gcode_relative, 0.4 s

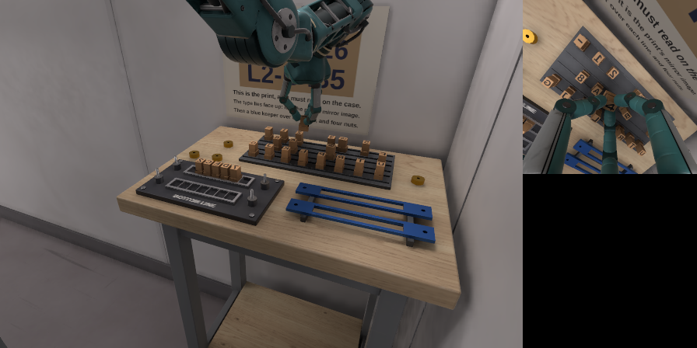R 575 124 103, 13 11 -99, 58 -82 -1, 15, tips 0 -15 151, 14 8 151, -14 8 152. Base. Camera 0 -308 354, 61 62 -50, 70 -71 -1

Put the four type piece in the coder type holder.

G91 G1 X-27.0 Y3.5 Z2.7 A-2.9 B-23.4 C16.3 S0.2
